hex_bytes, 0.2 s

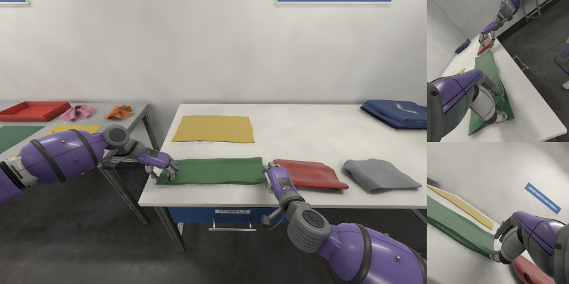R 197 446 320, 0 79 61, 0 -61 79, 30, tips 15 25 124, 21 69 125, 4 69 125, -12 70 122. L -190 460 333, 4 100 0, -100 4 -9, 42, tips 15 -19 124, 21 -75 125, 4 -75 125, -13 -76 121. Base. Head 0 40. Camera 1287, 0 65 76, 100 0 0

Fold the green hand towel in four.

7D47A379A800800800B078008008008008008008008008008008008007FB82E7C280080080080F7FF81C8008007E38008007D78018007E3800800800800800800
